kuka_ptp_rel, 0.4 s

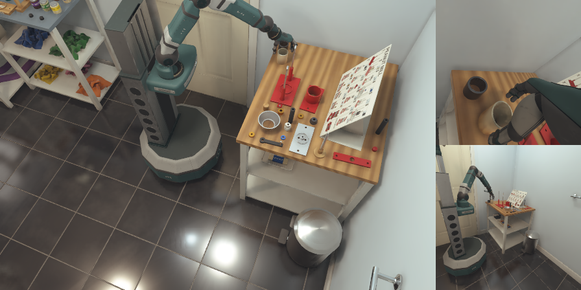R joints -27 28 103 12 0, 589 284 840, 0 0 -100, 89 45 0, 78, tips 15 0 124, 24 93 126, 7 93 125. Torso joints 486. Base. Camera 694 -1070 2125, -19 48 -86, 96 28 -6

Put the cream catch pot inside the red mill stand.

PTP_REL {A1 0.11, A2 1.36, A3 0.31, A4 -1.68, A5 -0.08}
GRIP(78.4)
